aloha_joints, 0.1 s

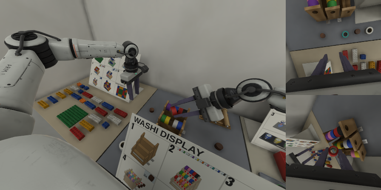R joints 107 26 -112 95 -50 37 84, 487 64 170, 5 67 -74, -57 -59 -58, 41. L joints 114 52 -116 92 -77 82 -55, 503 317 148, 4 0 -100, -100 1 -4, 50. Torso joints 385. Base. Camera 144 43 515, 67 39 -63, 51 -86 0
[1.993, 0.909, -2.021, 1.605, -1.342, 1.429, -0.955, 0.39, 1.868, 0.453, -1.963, 1.650, -0.880, 0.645, 1.470, 0.32, 0.385, 0.000, 0.000, 0.000]

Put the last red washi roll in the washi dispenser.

[1.993, 0.909, -2.021, 1.606, -1.342, 1.429, -0.954, 0.39, 1.895, 0.426, -2.032, 1.701, -0.805, 0.575, 1.757, 0.29, 0.385, 0.000, 0.000, 0.000]
